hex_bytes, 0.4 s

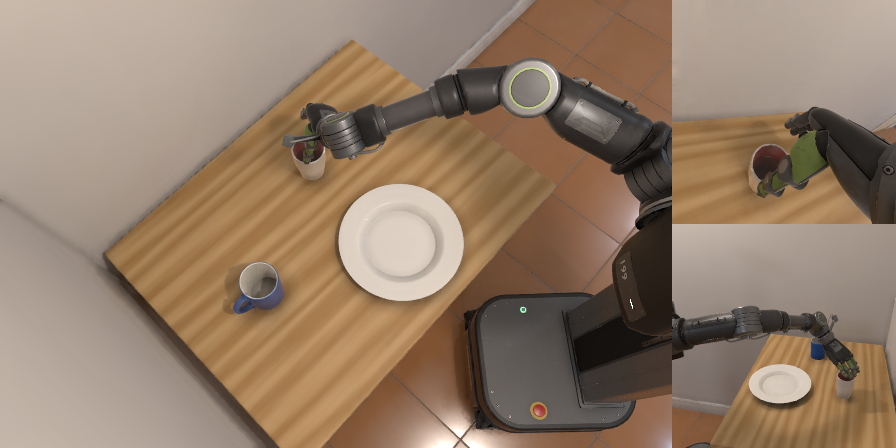R -112 956 601, -36 93 -2, -2 1 100, 83, tips 16 -2 113, 25 100 110, 7 102 114, -11 102 110, -29 98 91. Camera 1106, -5 92 39, 100 5 0

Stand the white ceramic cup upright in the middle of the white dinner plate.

7EB81B8377F67DB816000800800800800800800800800800800800800800800800
